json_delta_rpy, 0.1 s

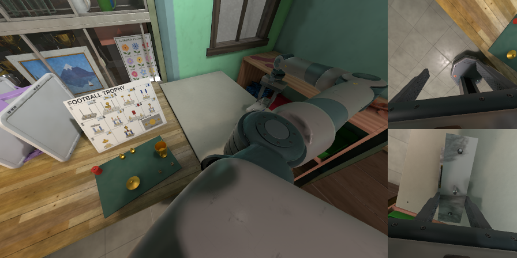R 111 -884 176, 0 0 -100, 96 -28 0, 64. L 410 364 396, 0 0 -100, 37 -93 0, 128. Base. Head -55 50. Camera 96 -66 714, 37 -53 -76, -82 -57 0

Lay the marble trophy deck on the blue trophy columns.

{"right": {"position": {"x": 0.0, "y": 0.3, "z": 0.3}, "grip": 0.58}, "left": {"position": {"x": -0.1, "y": 0.3, "z": 0.0}}}
